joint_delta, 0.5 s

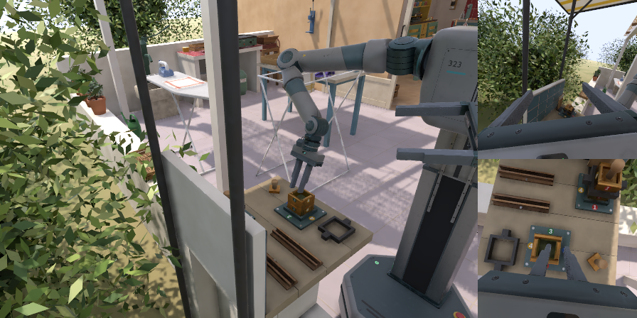R joints 73 74 -121 133 -152 57 -97, 409 -389 893, 34 -1 -94, -2 -100 0, 34. L joints 35 17 -13 134 -118 72 17, 567 20 1322, 50 -86 -12, -81 -51 30, 128. Torso joints 861. Camera 1176 265 1583, -52 -70 -49, -79 61 -4

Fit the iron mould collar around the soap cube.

R470363541563524651616500 L500500500500500500501500
